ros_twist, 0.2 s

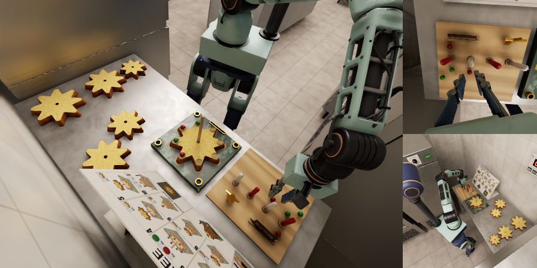R 511 357 67, 0 0 -100, 0 -100 0, 28. Base. Camera 781 153 608, -55 -14 -82, -40 91 11

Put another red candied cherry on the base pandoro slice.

twist: {linear: {x: 0.000, y: 0.000, z: -0.015}, angular: {x: 0.00, y: 0.00, z: 0.00}}
gripper: {position: 0.028}
cmd_vel: {linear: {x: 0.000, y: 0.000}, angular: {z: 0.00}}
